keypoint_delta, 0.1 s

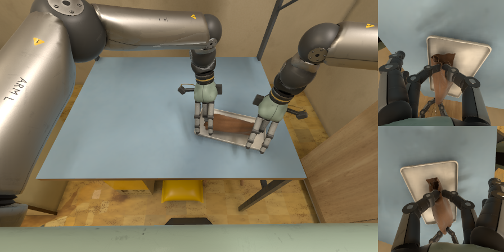R 242 499 342, -9 100 -1, -32 -4 -95, 1, tips 0 -12 144, 23 93 136, 0 8 147, -23 93 136. L 72 508 394, 14 95 -26, 27 22 94, 0, tips 0 11 143, 23 -78 145, 0 -6 144, -23 -78 145. Base. Camera 576, 0 82 57, 100 0 0

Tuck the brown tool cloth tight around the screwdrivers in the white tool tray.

R500501499499500497501500505t500505498i500500500m500491496r500499500 L499501500501500499501500499t500477487i500500500m500532479r500500500 B500500500
